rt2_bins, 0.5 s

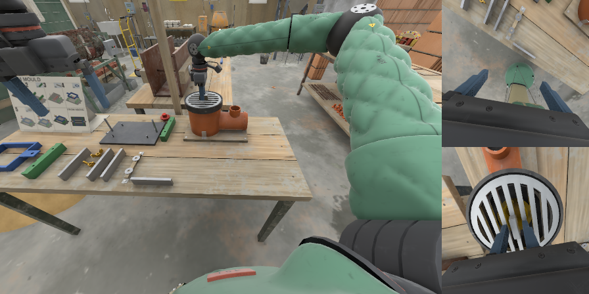R 847 -144 214, 0 0 -100, -95 32 0, 30. L 519 201 388, 0 0 -100, 0 -100 0, 110. Camera 141 -23 550, 68 -21 -70, -29 -96 0

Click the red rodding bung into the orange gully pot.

0 136 159 164 128 128 137 131 128 128 128 128 128 128 0
